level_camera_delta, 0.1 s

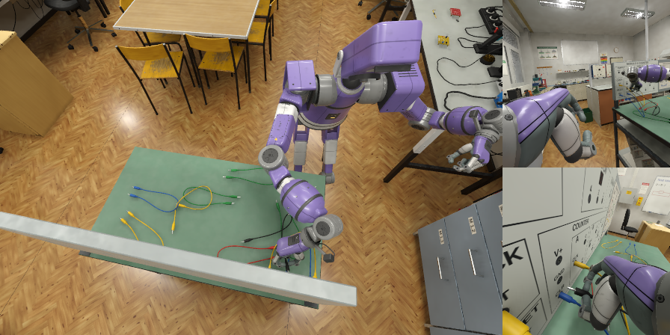R 82 869 108, -4 91 -40, -99 0 10, 0, tips 18 35 107, 23 55 109, 6 46 62, -10 44 55. L 697 785 430, -62 75 -22, 19 42 89, 10, tips 18 -29 106, 17 -65 108, 6 -44 74, -10 -40 66. Base. Camera 1018, -4 87 49, 100 4 0

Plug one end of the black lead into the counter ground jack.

R500500496501506500499t503512494i498489493m500500500r500500499 L500500500500500500501t500500500i500501500m500500500r500500500 B500500500
